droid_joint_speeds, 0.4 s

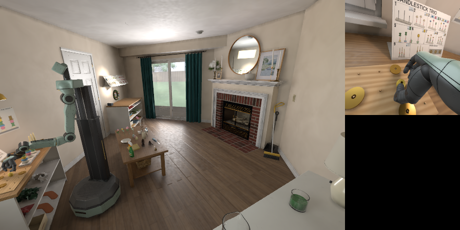R joints 35 5 97 -22 -67 64, 506 -364 57, 33 -1 -94, -2 -100 0, 23, tips 22 27 129, 22 86 130, 8 53 89, -13 48 80. Torso joints 685. Base. Camera 1353 1292 853, -94 -16 -29, -15 99 -4

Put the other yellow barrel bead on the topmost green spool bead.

[0.01, -0.01, -0.17, -0.03, 0.18, 0.07, 0.80, 0.000, 0.000, 0.000, 0.000, 0.000, 0.000, 0.000, 0.000, 0.000, 0.000, 0.000, 0.000, 0.000, 0.000, 0.000, 0.000]
